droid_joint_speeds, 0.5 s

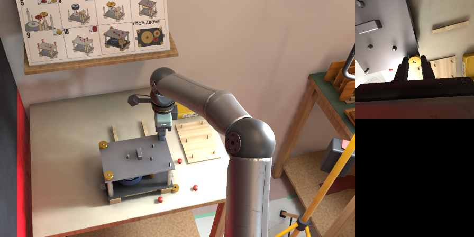R joints 41 40 36 82 -24 66 -62, 600 -177 157, 0 0 -100, 88 -48 0, 24. Torso joints 532. Base. Camera -40 268 1100, 52 -41 -74, -56 -82 6

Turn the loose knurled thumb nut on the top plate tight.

[-0.29, -0.10, -0.47, 0.00, 0.34, -0.06, 1.94, 1.00, -0.001, 0.000, 0.000, 0.000]
